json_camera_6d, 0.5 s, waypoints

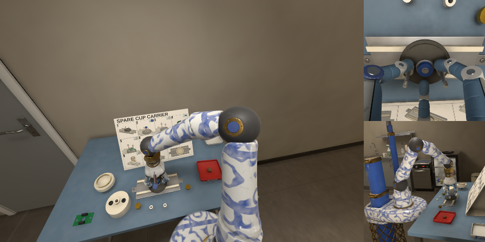R -123 295 645, 0 80 60, -95 -19 25, 37, tips 0 -28 146, 23 13 146, -23 12 146. Base. Camera 679, 0 -80 -60
{"arm": {"position": [-0.123, 0.295, 0.645], "rotation": [-0.314, 0.572, -0.758, -0.949, -0.193, 0.248], "gripper": 0.037, "thumb": [0.000, -0.028, 0.146], "index": [0.023, 0.013, 0.146], "middle": [-0.023, 0.012, 0.146]}, "base": [0.000, 0.000, 0.000]}

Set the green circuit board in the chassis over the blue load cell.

{"arm": {"position": [-0.156, 0.265, 0.601], "rotation": [-0.606, 0.487, -0.629, -0.795, -0.367, 0.483], "gripper": 0.053, "thumb": [0.000, -0.034, 0.147], "index": [0.029, 0.017, 0.146], "middle": [-0.030, 0.017, 0.147]}, "base": [0.000, 0.000, 0.000]}
